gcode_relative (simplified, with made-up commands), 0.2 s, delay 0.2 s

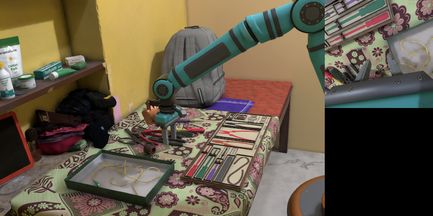R 677 -354 117, 1 0 -100, 75 67 1, 46. Base. Camera 932 830 725, -18 -91 -36, -97 23 -8

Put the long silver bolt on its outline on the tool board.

G91 G1 X-11.5 Y-7.0 Z-27.3 A-0.2 B0.3 C-0.4 S45.7
